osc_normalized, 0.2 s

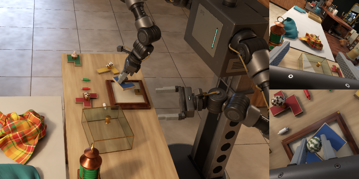R 478 -97 98, 37 -17 -92, -41 -91 0, 31. L 502 355 299, 93 -33 -18, -28 -92 27, 110. Base. Camera 1106 1372 1175, -36 -74 -58, -93 35 13

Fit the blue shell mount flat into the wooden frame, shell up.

[0.029, -0.127, -0.066, 0.004, -0.001, -0.363, 1.00, 0.000, 0.000, 0.000, 0.000, 0.000, 0.000, -1.00, 0.000, 0.000, 0.000]
